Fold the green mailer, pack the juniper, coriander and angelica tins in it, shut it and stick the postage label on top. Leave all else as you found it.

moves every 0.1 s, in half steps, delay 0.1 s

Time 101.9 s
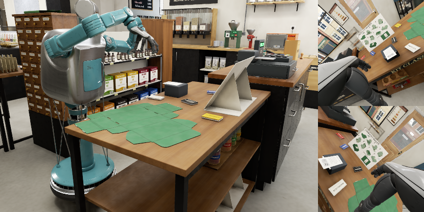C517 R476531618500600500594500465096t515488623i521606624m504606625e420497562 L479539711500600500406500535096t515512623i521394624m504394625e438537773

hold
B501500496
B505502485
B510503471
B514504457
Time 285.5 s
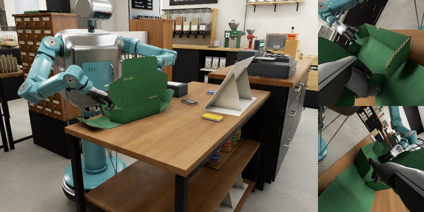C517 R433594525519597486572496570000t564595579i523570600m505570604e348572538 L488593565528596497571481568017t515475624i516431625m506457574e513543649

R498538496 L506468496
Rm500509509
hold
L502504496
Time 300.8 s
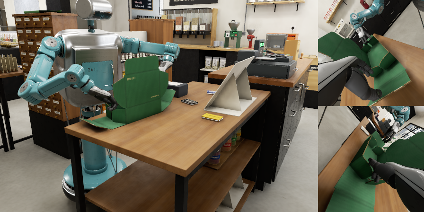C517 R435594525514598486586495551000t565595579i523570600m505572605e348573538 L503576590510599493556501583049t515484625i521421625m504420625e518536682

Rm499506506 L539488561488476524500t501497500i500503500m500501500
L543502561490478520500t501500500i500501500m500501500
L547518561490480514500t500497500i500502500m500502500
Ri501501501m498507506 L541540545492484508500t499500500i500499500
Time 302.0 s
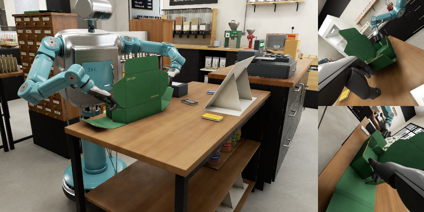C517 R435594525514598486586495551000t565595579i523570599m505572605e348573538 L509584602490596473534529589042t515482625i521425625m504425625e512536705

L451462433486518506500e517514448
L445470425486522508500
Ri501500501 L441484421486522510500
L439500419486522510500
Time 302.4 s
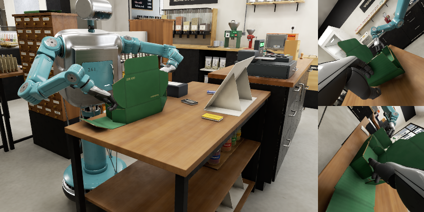C517 R435594525514598486586495551000t565595579i523570600m505572605e348573538 L498576589482592466543538582042t515482625i521425625m504425625e515539694

L441516423486522508500
L455532439488518508500
L473544460494514504500t500502500i501497500m500498500
Rm500508505 L488540482506510496500i501495500m500497500e499508468
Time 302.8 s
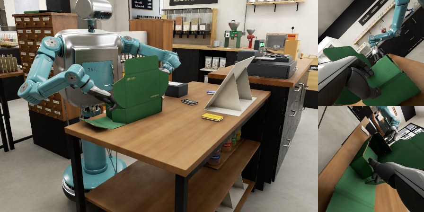C517 R435594525514598486586495551000t565595579i523570600m505571605e348573538 L486578574471587461552549570042t515482625i521426625m504425625e516549679

L494530494518506486500t501500500i501495500m500498500
Ri501500500 L496524498524504480500i500497500
L498522502526502480500i500502500m500502500
L502520504522502482500i499505500m500504500
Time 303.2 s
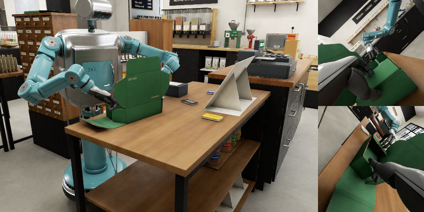C517 R435594525514598485586496551000t565595579i523570600m505572605e348573538 L485583573474591469558541570050t514487625i522421625m504422625e516548673

Rm499506506 L506518502518500484500i500507500m500507500
L506516502514500488500m500511500
L508516500514500490500i500506500m500505500
Ri501501501m500506507 L508516500514500490500m500498499
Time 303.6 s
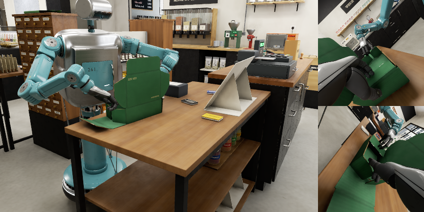C517 R435594525514598485586495551000t565595579i523569599m505573605e348573538 L485587574486598483563522574044t515485625i521427625m504425626e517544669

L508514500512498490500i500506500
Rm500506507 L508514500514498488500t500494499i500503499m500504499
L508514500518500486500t500492499i499504499
Rm500505506 L508516500520500484500
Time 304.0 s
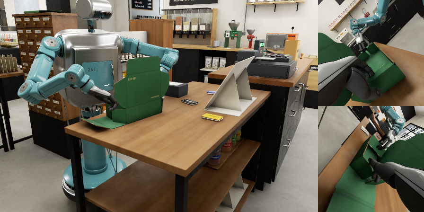C517 R435593525514598485586495551000t565595579i523570599m505573605e348573538 L486588575493599492564511576042t515483624i522428626m504425625e517542666

L510520502518500486500
Ri500500501 L512522502508500494500t500499500
L514526502498498504500
Rm500504506 L514528502492498510500e502514524
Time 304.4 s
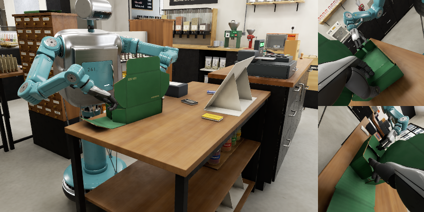C517 R435593525514598485586495551000t565595579i523570599m505573605e348573538 L486588574500600499565500576036t515477624i521428625m504425625e517540661

L514528502492498510500
L512532498504500498500
Rm500504506 L508536496522500484500
Ri501501501 L508538496532498477500
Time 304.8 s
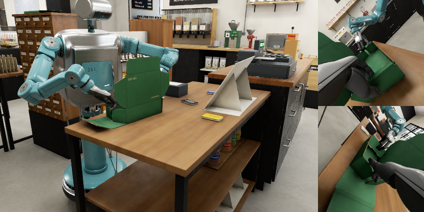C517 R435593525514598485586495551000t565595579i522570599m505572605e348573538 L486589574494599492564510576035t515477624i521429625m504426624e517542664

Rm500504506 L502526494530498476500t500498499i500505499m500505500
L502518496526498476500t500498500
Ri501500501 L504520498524500478500
L506518500518500486500
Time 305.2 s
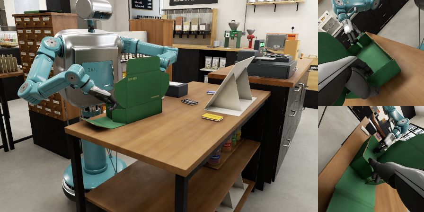C517 R435593525514598485586495551000t565595579i523570600m505572605e348573538 L486594574510599512564484575031t515476623i521432624m504429625e515539653

Li500503500
hold
hold
hold
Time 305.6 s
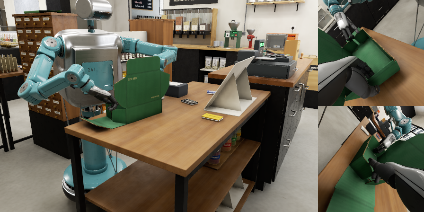C517 R435593525514598485586495551000t565595579i523570600m505572605e348573538 L486595574516597519563475574030t515475624i521432625m504429625e514537649

hold
hold
Rm501505505
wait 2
Ri500500501
Ri499500500m500504505
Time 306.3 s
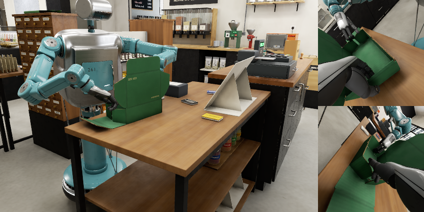C517 R435593525514598485586495551000t565595579i523570600m505572605e348573538 L486595574516597519563475574030t515475624i521432625m504429625e514537649

Ri499500500
Ri501500500m500503505
Ri501500500
hold
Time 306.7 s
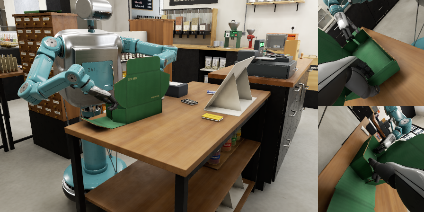C517 R435593525514598485586495551000t565595579i522570599m505573605e348573538 L486595574516597519563475574030t515475624i521432625m504429625e514537649

hold
Rm500503505
hold
Rm500502505
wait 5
Ri500501501
hold
hold
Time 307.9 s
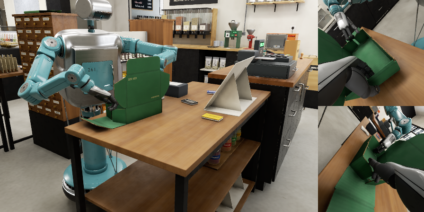C517 R435593525514598485586495551000t565595579i523570599m505572605e348573538 L486595574516597519563475574030t515475624i521432625m504429625e514537649

Ri501500501
hold
Rm500503506
hold
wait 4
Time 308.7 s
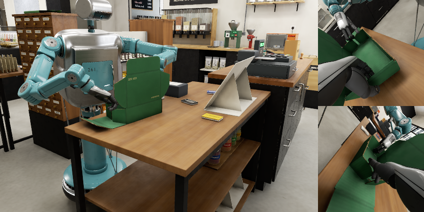C517 R435593525514598485586495551000t565595579i523570600m505571605e348573538 L486595574516597519563475574030t515475624i521433625m504429625e514537649

L508510502
hold
hold
Rm501504505 Lm500503500
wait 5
Rm500504505
hold
Ri499500500
hold
hold
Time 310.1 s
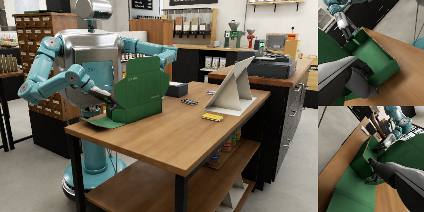C517 R435594525514598486586495551000t565595579i522570599m505572605e348573538 L486595574516597519563475574030t515475624i521433625m504429625e514537649

Ri501500501
Ri501500501
hold
hold
Ri501500501m500504506
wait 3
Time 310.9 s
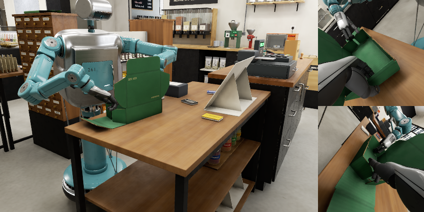C517 R435594525514598485586496551000t565595579i522569599m505571605e348573538 L486595574516597519563475574030t515475624i521433625m504430625e514537649

Rm500505506
hold
Ri501501502
hold
hold
hold
Rm499506506
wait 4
Ri501500501
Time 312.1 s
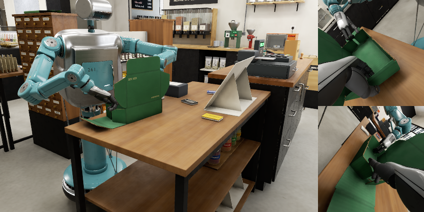C517 R435594525514598486586495551000t565595579i523570599m505571605e348573538 L486595574516597519563475574029t515475624i521433625m504430625e514537649

hold
hold
hold
hold
hold
hold
Rm500507505
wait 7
Ri501501502
hold
hold
hold
hold
hold
Rm499506506
Ri501500502
hold
hold
hold
hold
hold
hold
Rm500506505
hold
hold
Ri501501502
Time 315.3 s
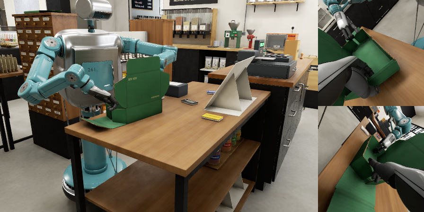C517 R435594525514598486586495551000t565595579i523569600m505572605e348573538 L486595574516597519562475574029t515475624i521433625m504430625e514537649

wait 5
Ri500501501
hold
hold
hold
Ri501501501m499505505
hold
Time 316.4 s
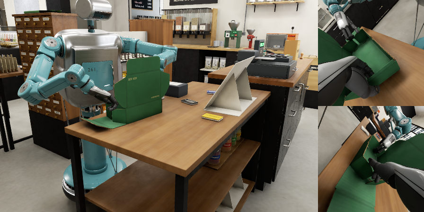C517 R435594525514598486586495551000t565595579i522570600m505572605e348573538 L486595574516597519562475574029t515475624i521433625m504430625e514537649

L506510500496502504500i500501500m500502500
L504508500486504514500t500502500i500498500m500499500
Ri501500502 L502506498478508522500t500504500i500495500m500497500
Rm500505506 L498504496476510526500t500505501i500494501m500496501
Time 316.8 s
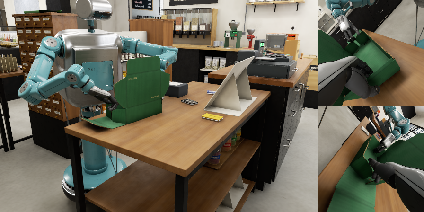C517 R435594525514598486586496551000t565595579i522570599m505572605e348573538 L486595574513598515564480574030t515476624i521432625m504430625e515539652

L500502492478508520500i500495501m500497501e504518530
Ri501500501m500507506 L508504488488504512500i500497501m500498500e500506512
L512508486i500499500
L514514486
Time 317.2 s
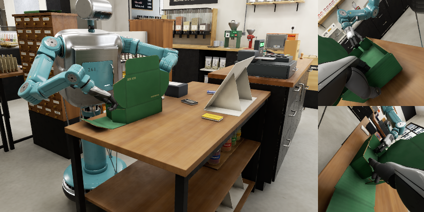C517 R435594525513598485586496551000t565595579i522570600m505571605e348573538 L486596572500600500570500572041t515481625i521425626m504425626e516542657

R498536502i502500500m500508506 L512514488t500493500i500506500
L508512492i500501500
Lt500494500
Ri501500501 Lt500496499i500504499m500501500
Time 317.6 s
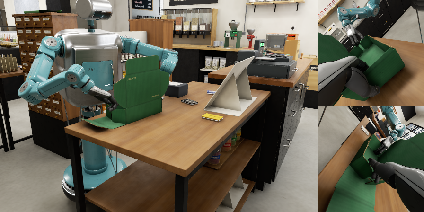C517 R435594525514598485586496551000t565595579i523570599m505571605e348573538 L488598570499600500570500572035t515476625i521427626m504425625e515544656

Rm499508507 L504504498t501486496i499513497m500505498
L506504502t502476492i499519495m501509497
L510506504t502472490i499518495m501509498
Rm499509507 L510504506500500500500i500516495
